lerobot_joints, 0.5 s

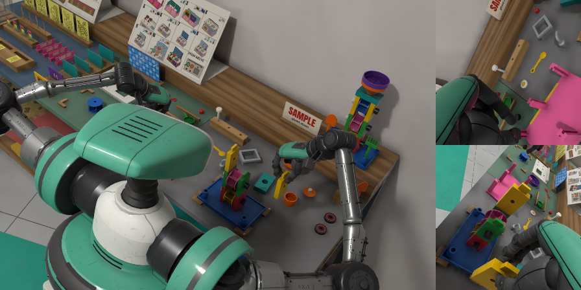R joints 84 47 -48 100 105 -91 -35, 490 -132 217, -1 -1 -100, 5 100 -1, 9, tips 15 34 124, 23 58 125, 7 58 125, -10 42 56, -22 42 51. L joints 67 97 -39 135 81 -66 13, 445 316 199, 11 24 -96, -91 42 0, 0, tips 15 -37 125, 16 -57 126, 6 -43 74, -10 -40 66, -22 -39 60. Torso joints 174. Base. Camera -326 -439 1079, 62 41 -67, 62 -78 10
{"right_j1.pos": 84.0, "right_j2.pos": 47.4, "right_j3.pos": -48.2, "right_j4.pos": 99.8, "right_j5.pos": 105.2, "right_j6.pos": -90.6, "right_j7.pos": -35.1, "right_grip.pos": 9, "right_thumb_x.pos": 15.3, "right_thumb_y.pos": 34.3, "right_thumb_z.pos": 124.3, "right_index_x.pos": 23.2, "right_index_y.pos": 58.1, "right_index_z.pos": 125.1, "right_middle_x.pos": 7.3, "right_middle_y.pos": 57.8, "right_middle_z.pos": 125.2, "right_ring_x.pos": -9.8, "right_ring_y.pos": 41.9, "right_ring_z.pos": 56.2, "right_little_x.pos": -22.0, "right_little_y.pos": 41.9, "right_little_z.pos": 50.9, "left_j1.pos": 67.3, "left_j2.pos": 97.5, "left_j3.pos": -38.8, "left_j4.pos": 134.5, "left_j5.pos": 81.4, "left_j6.pos": -65.8, "left_j7.pos": 13.4, "left_grip.pos": 0, "left_thumb_x.pos": 15.3, "left_thumb_y.pos": -37.1, "left_thumb_z.pos": 124.6, "left_index_x.pos": 16.1, "left_index_y.pos": -56.7, "left_index_z.pos": 125.6, "left_middle_x.pos": 6.3, "left_middle_y.pos": -43.4, "left_middle_z.pos": 74.5, "left_ring_x.pos": -10.0, "left_ring_y.pos": -40.2, "left_ring_z.pos": 66.0, "left_little_x.pos": -21.7, "left_little_y.pos": -38.9, "left_little_z.pos": 59.8, "t1.pos": 174.5, "forward.pos": 0.0, "left.pos": 0.0, "turn_left.pos": 0.0}

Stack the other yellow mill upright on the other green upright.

{"right_j1.pos": 90.3, "right_j2.pos": 33.1, "right_j3.pos": -51.4, "right_j4.pos": 98.7, "right_j5.pos": 101.3, "right_j6.pos": -90.0, "right_j7.pos": -23.6, "right_grip.pos": 0, "right_thumb_x.pos": 17.2, "right_thumb_y.pos": 54.7, "right_thumb_z.pos": 116.8, "right_index_x.pos": 21.5, "right_index_y.pos": 47.8, "right_index_z.pos": 121.3, "right_middle_x.pos": 6.0, "right_middle_y.pos": 47.2, "right_middle_z.pos": 120.3, "right_ring_x.pos": -9.9, "right_ring_y.pos": 42.1, "right_ring_z.pos": 56.0, "right_little_x.pos": -21.3, "right_little_y.pos": 41.1, "right_little_z.pos": 51.6, "left_j1.pos": 67.2, "left_j2.pos": 97.4, "left_j3.pos": -38.7, "left_j4.pos": 134.6, "left_j5.pos": 81.4, "left_j6.pos": -65.9, "left_j7.pos": 13.5, "left_grip.pos": 0, "left_thumb_x.pos": 15.3, "left_thumb_y.pos": -37.7, "left_thumb_z.pos": 124.0, "left_index_x.pos": 16.2, "left_index_y.pos": -57.0, "left_index_z.pos": 125.4, "left_middle_x.pos": 6.3, "left_middle_y.pos": -43.4, "left_middle_z.pos": 74.5, "left_ring_x.pos": -10.0, "left_ring_y.pos": -40.3, "left_ring_z.pos": 66.4, "left_little_x.pos": -21.0, "left_little_y.pos": -38.8, "left_little_z.pos": 59.6, "t1.pos": 174.3, "forward.pos": -0.1, "left.pos": 0.0, "turn_left.pos": 0.0}
